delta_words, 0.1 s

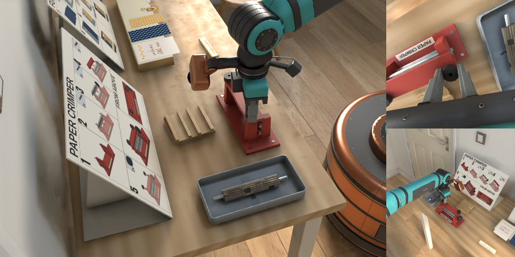R 86 661 680, 0 100 0, 6 0 -100, 25. Camera 765, -5 72 69, 100 7 0

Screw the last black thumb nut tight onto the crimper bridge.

R right 1 cw 34 close 9
